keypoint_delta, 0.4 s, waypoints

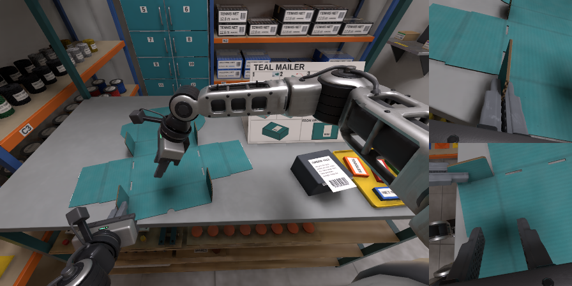R -153 380 291, -46 88 -11, -24 0 97, 40. L -252 454 208, -21 49 85, 97 0 24, 2. Base. Head -15 45. Camera 499, 0 71 71, 100 0 0

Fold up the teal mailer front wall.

R500500500500500500500500500 L495476519501532478510532480 B500500500
